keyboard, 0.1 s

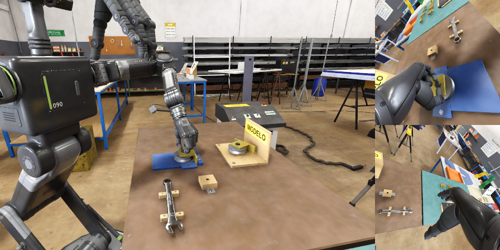R -115 -10 373, 0 100 0, 94 0 -34, 96, tips 15 -12 123, 21 106 124, 4 106 125, -13 107 122, -28 104 102. L -19 358 729, -1 100 1, -52 -1 86, 9, tips 18 -30 106, 18 -64 108, 6 -43 74, -10 -41 65, -22 -40 59. Base. Camera 394, 0 32 95, 100 1 0

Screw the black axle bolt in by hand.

L> d1 q8
